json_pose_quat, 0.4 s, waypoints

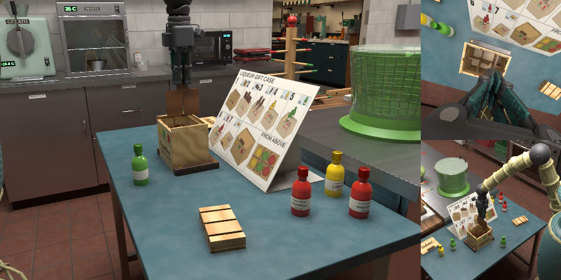R 643 -213 270, 0 1 -100, -52 -85 -1, 3. Base. Camera -126 -859 417, 77 55 -32, 57 -82 -2
{"arm": {"position": [0.643, -0.213, 0.270], "rotation": [0.003, -0.963, 0.271, -0.001], "gripper": 0.003}, "base": [0.000, 0.000, 0.000]}

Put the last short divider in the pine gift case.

{"arm": {"position": [0.643, -0.212, 0.181], "rotation": [0.002, -0.962, 0.274, 0.001], "gripper": 0.000}}
